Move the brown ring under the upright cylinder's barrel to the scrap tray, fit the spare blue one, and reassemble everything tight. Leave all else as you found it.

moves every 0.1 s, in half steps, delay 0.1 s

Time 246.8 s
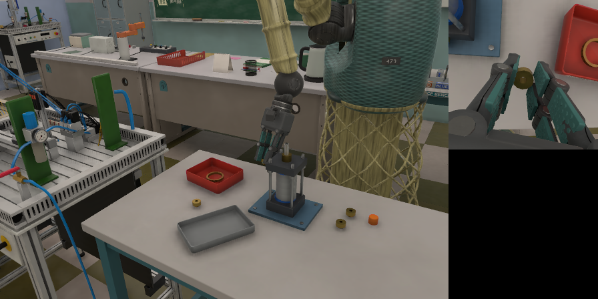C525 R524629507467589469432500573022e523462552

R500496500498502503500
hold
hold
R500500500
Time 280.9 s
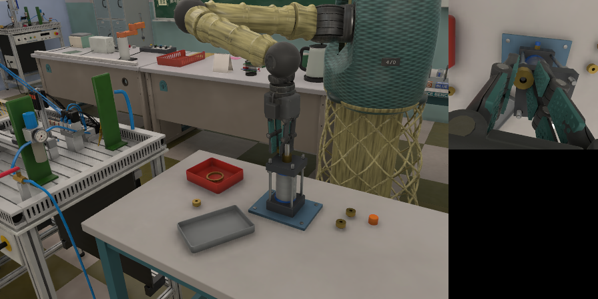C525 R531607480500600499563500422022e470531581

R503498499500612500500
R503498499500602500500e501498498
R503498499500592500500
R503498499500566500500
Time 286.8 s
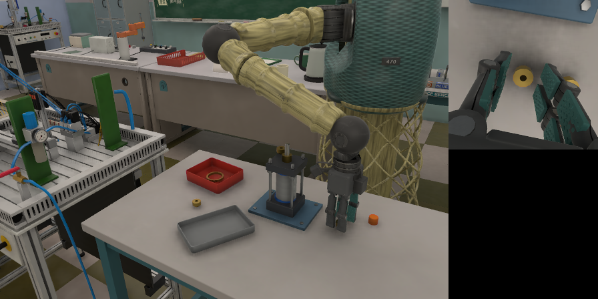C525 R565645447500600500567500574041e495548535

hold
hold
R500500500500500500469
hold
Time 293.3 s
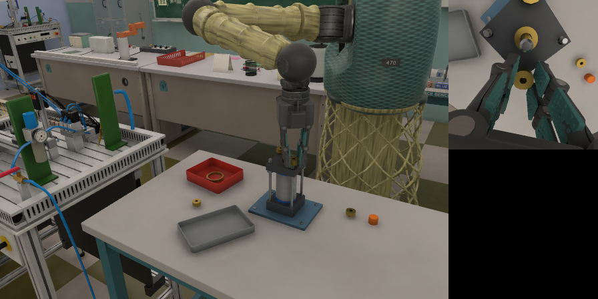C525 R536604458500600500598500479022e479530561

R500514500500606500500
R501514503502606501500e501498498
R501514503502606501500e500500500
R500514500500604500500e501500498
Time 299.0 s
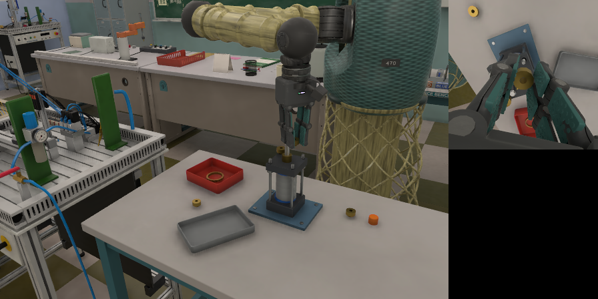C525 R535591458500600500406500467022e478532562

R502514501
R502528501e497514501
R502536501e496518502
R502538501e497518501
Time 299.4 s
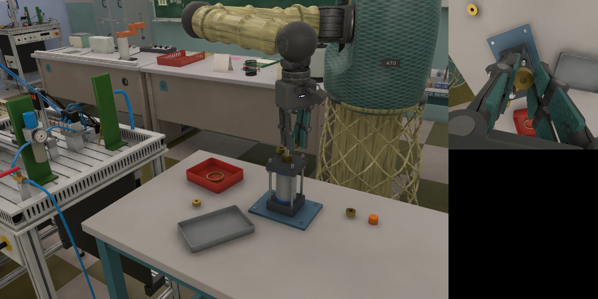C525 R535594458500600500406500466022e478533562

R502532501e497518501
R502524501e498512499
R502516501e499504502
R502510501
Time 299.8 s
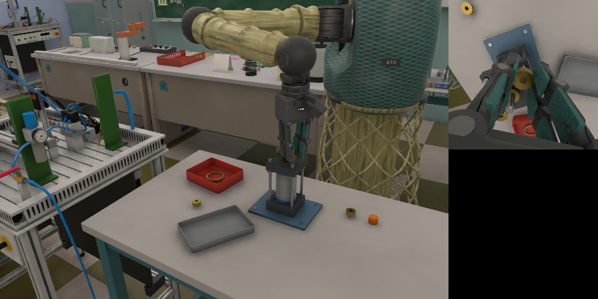C525 R535602458500600501406500467022e477537562

R502508501500504500500
R501508498500508500500
R500510500500522500500
R502508501499540502500
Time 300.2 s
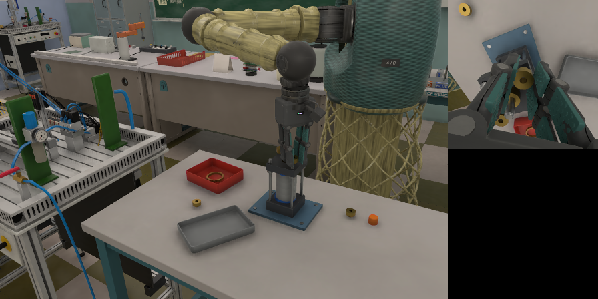C525 R535604458500600500405500469022e477537561

R502508501499564502500e499502502
R503510499500584500500e499506502
R503508499500596500500e499502502
R503502499500600500500
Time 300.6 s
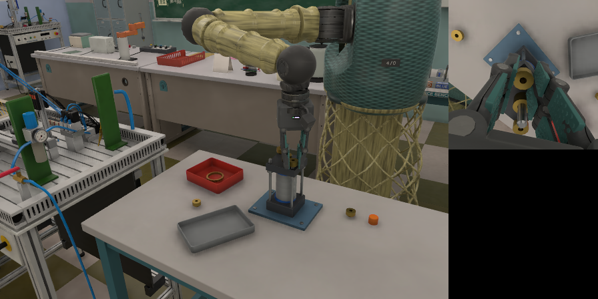C525 R535606458500600500401500514022e477538562

R503498499499604497500e500498500
R506498502500616500500
R508498505500618500500e500500500
R511498505500616500500e499500502
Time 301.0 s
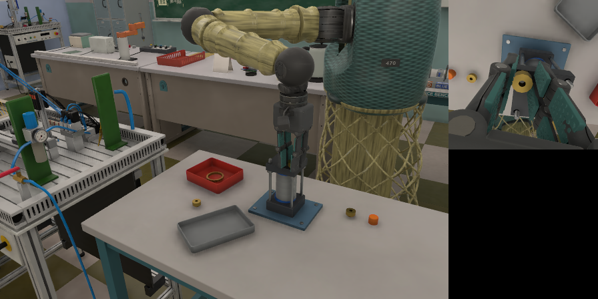C525 R534607457500600500435500576024e478537561

R511498502500610500500e501498498
R511498502500608500500e501496498
R512498500500604500500e502496497
R511498498500604500500e503494495
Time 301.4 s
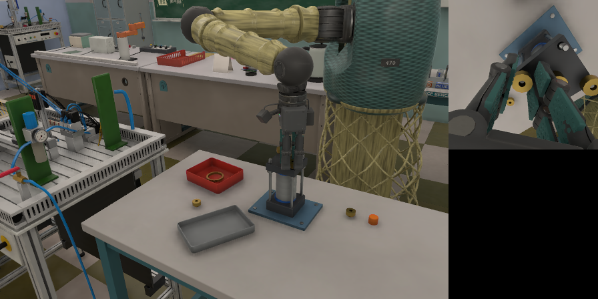C525 R534607458500600500513500599024e477536562

R512498496500604500500e503494495
R511498495500604500500e503494495
R510498492500612500500e503494495
R510498492499620502500e503494495
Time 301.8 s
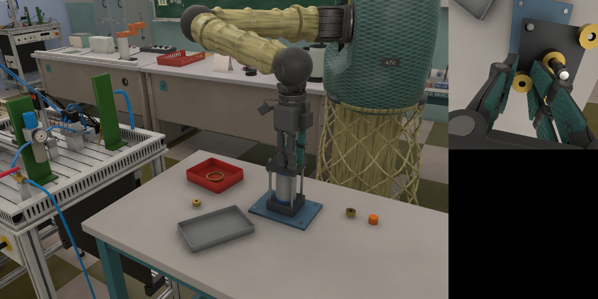C525 R534607459501600501580499560024e477535562

R509498489501622503500e503494495
R506498487501612503500e504494493
R503498488501604503500e504492493
R503498488501604503500e504492493
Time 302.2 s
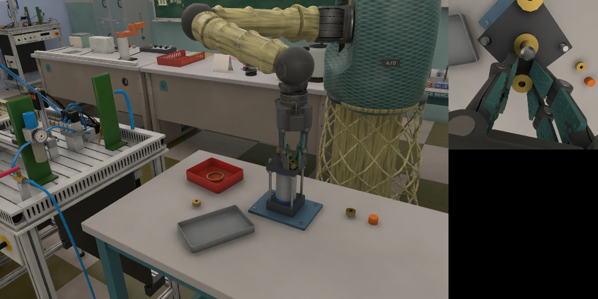C525 R535607459501600500599499489024e477535562

R503502492502612501500e502492497
R506502499499612502500e501494498
R507502500499616502500
R506502499500614500500e501498498
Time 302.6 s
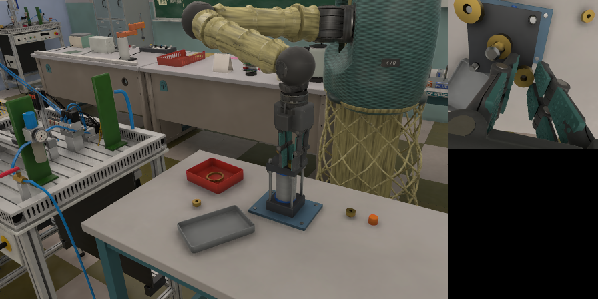C525 R535606458500600500566500425023e478533561

R506502499500608500500
R506502499500592500500e501498498
R506502499500572500500
R506502499500542500500
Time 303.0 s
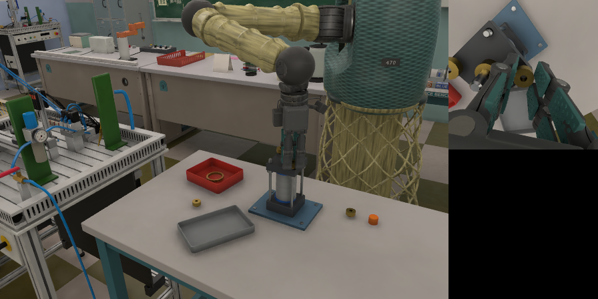C525 R535606458500600500493500400023e478532561

hold
hold
hold
hold
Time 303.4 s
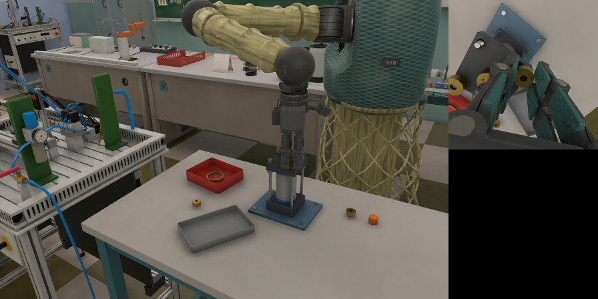C525 R535606458500600500475500403023e478531562

hold
hold
hold
hold
hold
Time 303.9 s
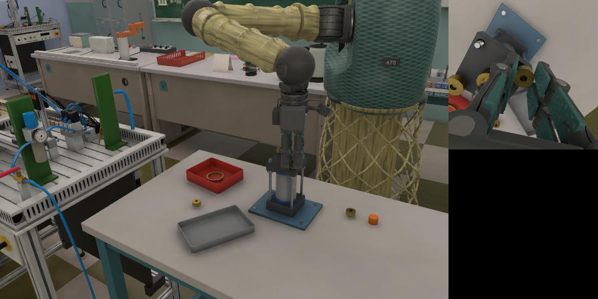C525 R535606458500600500475500403023e478531562

hold
hold
R507502497500500500510
R507502497500500500507
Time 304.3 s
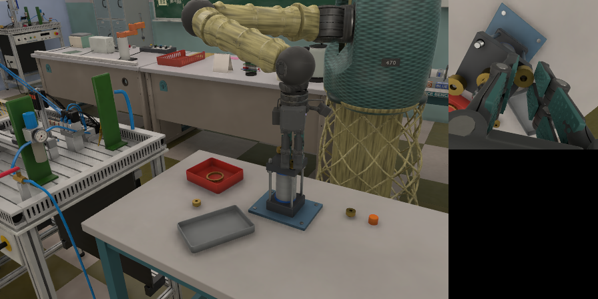C525 R535606458500600500475500403023e478531562

hold
hold
R499494502500498500500
R500484500500492500500
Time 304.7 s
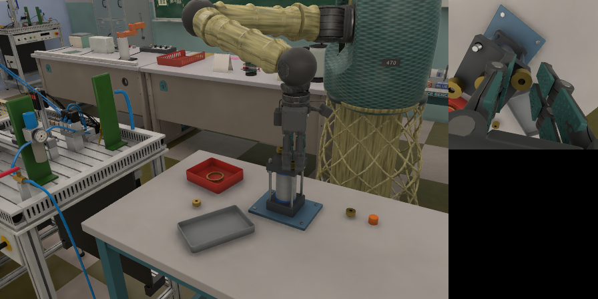C525 R536607458500600500475500403030e478531561

R503474499500482500500e500500500
R502474497500460500500
R502482494500438500500
R503490492500418500500e502500497
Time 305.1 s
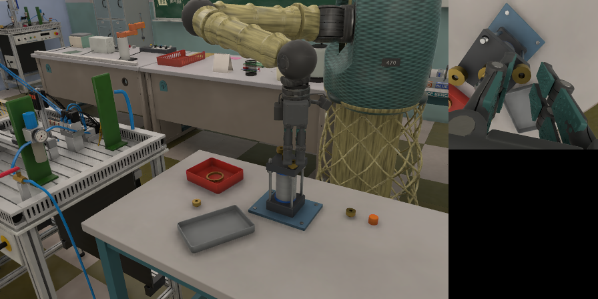C525 R535602457500600500496500400030e479530561

R504496493500404500500e502510494
R502500497500398500500e501510496
R501500498500398500500
R500500500500400500500e499504502
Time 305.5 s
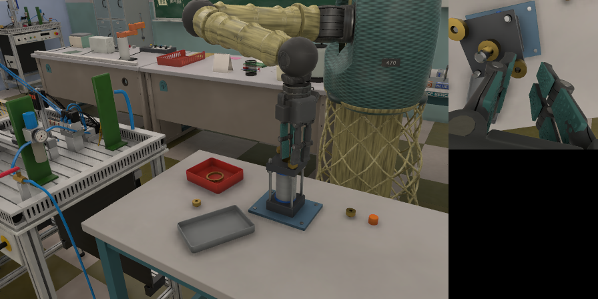C525 R536601456500600500556500417030e479531560

R502498501500398500500
R502500501500396500500e499512497
R501498498500398500500
R500500500500400500500e499504502
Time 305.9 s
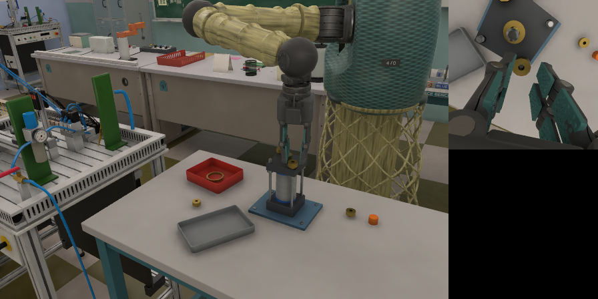C525 R536601456500600500599500488030e479533560

R502500501500396500500
R502500501500398500500e499506502
R503498499500398500500e498512499
R500500500500398500500
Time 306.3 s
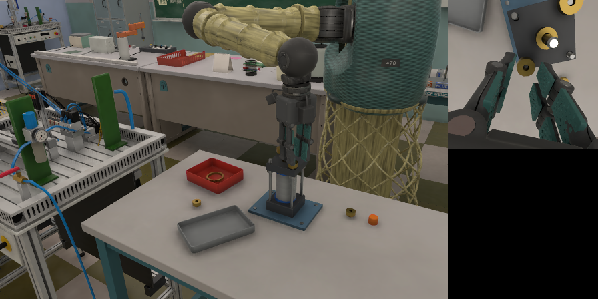C525 R536601456500600500585500553030e479533560

R500498500498398499500e498502503
R502500501498400499500e498506503
R503498499500398500500
R501500498500398500500e500504500
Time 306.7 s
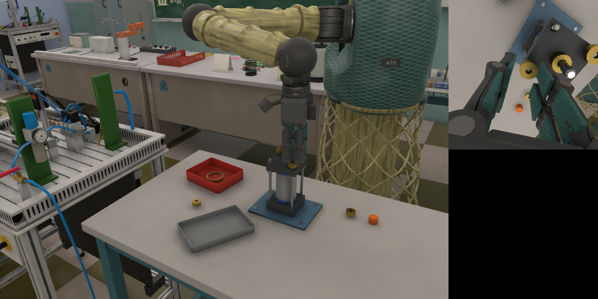C525 R536601456501600500525500597030e478535561

R503500499500400500500e499512497
R502500501500400500500
R502498501500398500500e498502503
R501500503500398500500
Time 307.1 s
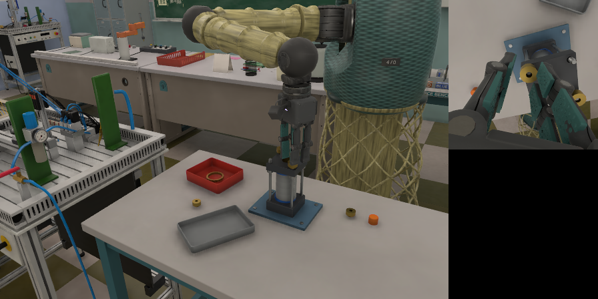C525 R536601456500600500443500582030e478536560

R501498503498396499500e498508503
R499498504498396499500
R499504509500398500500e496508507
R502506508500400500500e496510507
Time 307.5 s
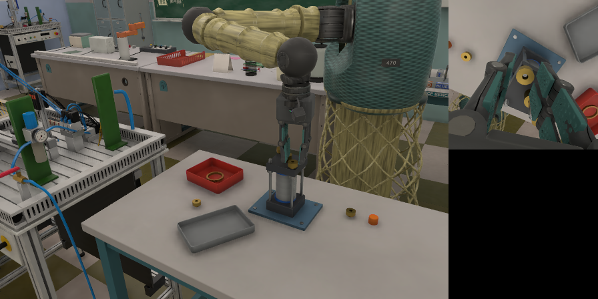C525 R535601457500600500402500518030e478537561

R501518506500422500500
R501524503500448500500
R500520500500472500500
R501510498500492500480
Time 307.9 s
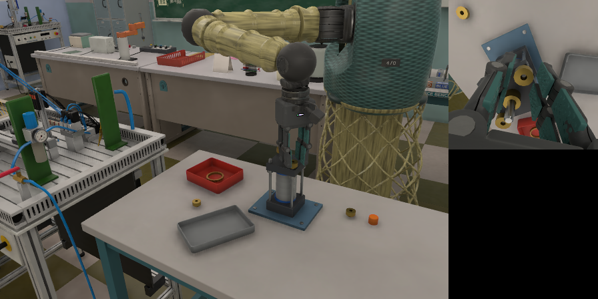C525 R536605458500600500405500470030e477539562

hold
R502500501
hold
hold
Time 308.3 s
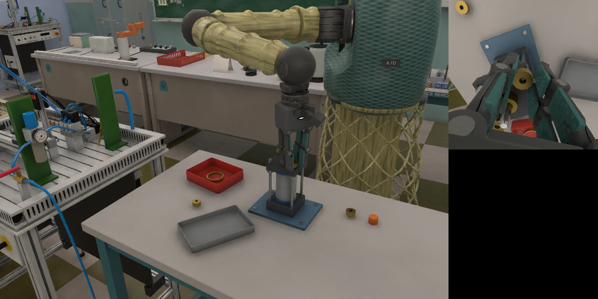C525 R535606458500600500406500466023e477539561

hold
R503500502500528500500e498504503
R503500502500560500500
R503500502500582500500e500500500
R503500502500596500500
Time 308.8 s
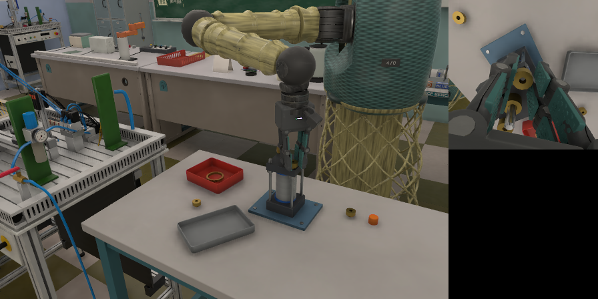C525 R535606458500600500401500487023e477539561

R503500502500602500500e500500500
R504500501502602501500
R504500501502602501500e501498498
R506500502502608501500
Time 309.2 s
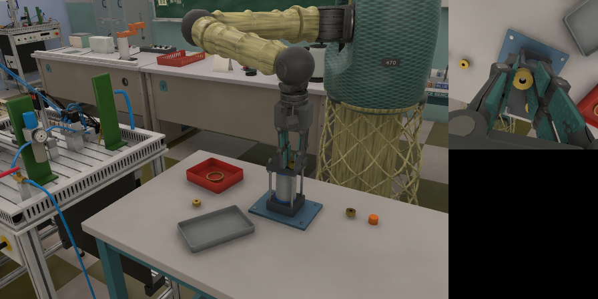C525 R535606458500600500420500560023e477538562

R506500502500612500500e500500500
R506500502502606501500
R507500500502602501500e501496498
R507500500502602501500
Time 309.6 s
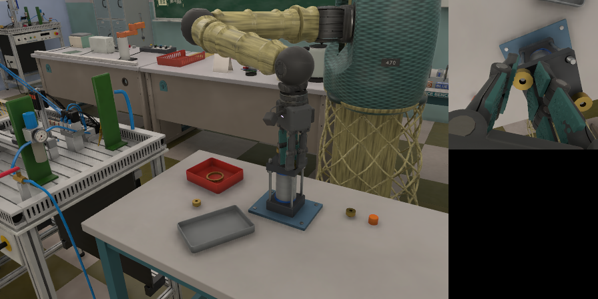C525 R535606458500600499488501599023e477537562

R508500498502602501500e501498498
R508500498501602498500
R507500497501600498500e501498498
R508500496501606498500e502498497
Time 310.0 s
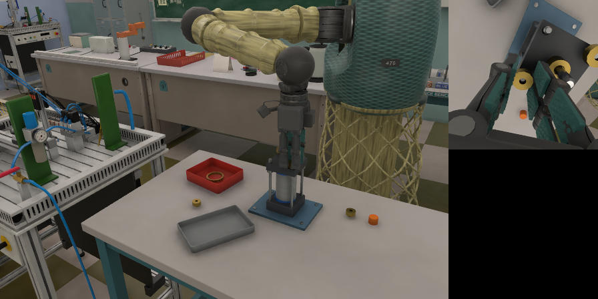C525 R535606458500600500550500587023e477537562

R508500496500622500500e502498497
R506500494500622500500e502496497
R506500494501610498500e502500494
R504500493498604499500e501498498
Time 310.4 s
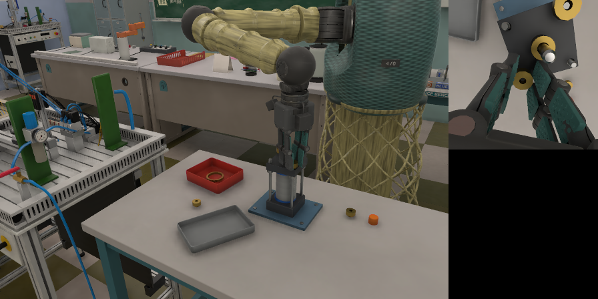C525 R535606459500600500598500519023e478536562

R504500493498602499500e501498498
R502500494498602499500e501500498
R502500494498600499500
R504502498499610502500e501496498
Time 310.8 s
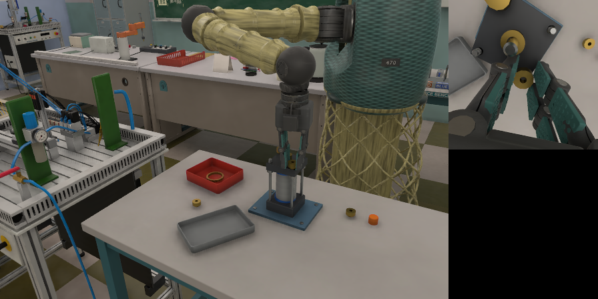C525 R535606458500600500590500457023e478536561

R506502499499618502500
R506502499500612500500e501498498
R506502499500604500500
R506502499500592500500e501498498
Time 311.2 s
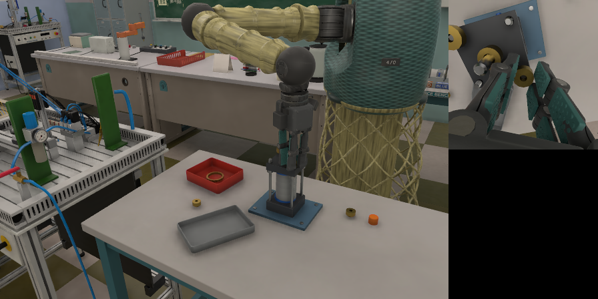C525 R535606458500600500533500406023e478534561

R506502499500578500500
R506502499500552500500
R506502499500522500500
hold
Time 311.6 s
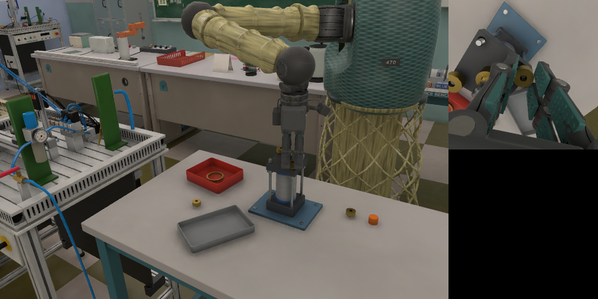C525 R535606458500600500477500403023e478533562

hold
R506502499501500498510
R506502499501500498508
R504500498
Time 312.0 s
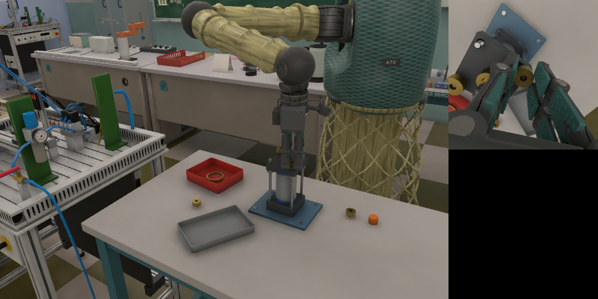C525 R535607458500600500475500403032e478533561

hold
R502494501
R502484501500494500500
R501474498499482502500e500500500
